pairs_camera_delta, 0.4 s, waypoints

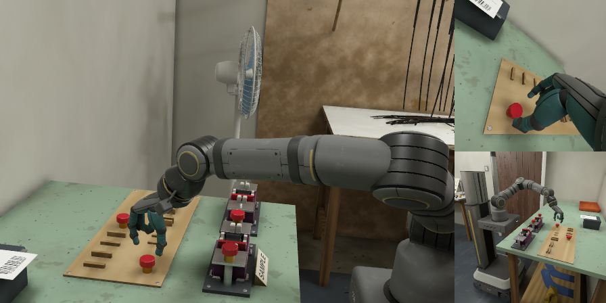R -145 168 862, -6 95 30, -81 -22 55, 29, tips 13 11 105, 13 67 105, 5 37 62. Base. Camera 485, 6 -95 -30

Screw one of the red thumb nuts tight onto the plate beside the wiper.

position x=-2 y=+27 z=+9 grip=-1 thumb thumb_x=+0 thumb_y=+0 thumb_z=+0 index index_x=+0 index_y=-3 index_z=+0 middle middle_x=+0 middle_y=+0 middle_z=+1 | base forward=+0 left=+0 turn_left=+0.0
